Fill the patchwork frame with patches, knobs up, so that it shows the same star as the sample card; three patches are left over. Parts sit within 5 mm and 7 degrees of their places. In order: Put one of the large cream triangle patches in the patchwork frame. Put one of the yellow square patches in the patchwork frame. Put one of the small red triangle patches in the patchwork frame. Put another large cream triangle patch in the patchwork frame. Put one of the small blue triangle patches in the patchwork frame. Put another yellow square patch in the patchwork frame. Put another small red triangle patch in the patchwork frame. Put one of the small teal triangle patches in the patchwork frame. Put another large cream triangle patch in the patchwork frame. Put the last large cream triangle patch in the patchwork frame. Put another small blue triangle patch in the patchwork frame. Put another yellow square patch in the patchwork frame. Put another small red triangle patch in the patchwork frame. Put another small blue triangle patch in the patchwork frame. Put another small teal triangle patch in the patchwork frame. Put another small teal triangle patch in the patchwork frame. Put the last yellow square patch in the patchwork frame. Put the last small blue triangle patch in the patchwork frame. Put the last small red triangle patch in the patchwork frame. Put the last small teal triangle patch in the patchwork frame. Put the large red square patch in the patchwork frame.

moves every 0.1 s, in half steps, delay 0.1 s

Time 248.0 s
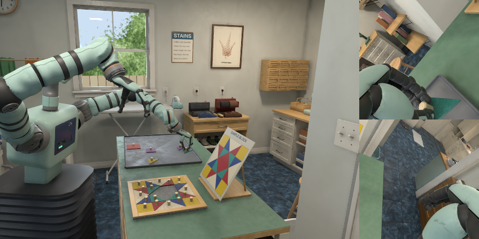C513 R464541445500600500591500459081t513490603i518589604m503590605e384524415 L509619582501600501401501487006t513471604i520453605m506453605e430550622

L470494383500560500500
L470498381498562499500
L470498381499562498500e523516459
L470498381499562498500e525520451
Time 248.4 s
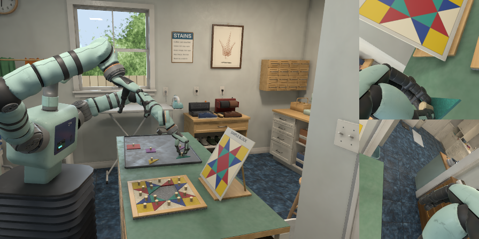C513 R464541444500600500591500459081t513490603i518589604m503590605e384524416 L503618556502600501405502532006t513471604i520453605m506453605e433551617

L468498380499562498500e526530447
L468498380496562499500e525538445
L470500381496562499500
L473516388497558497500
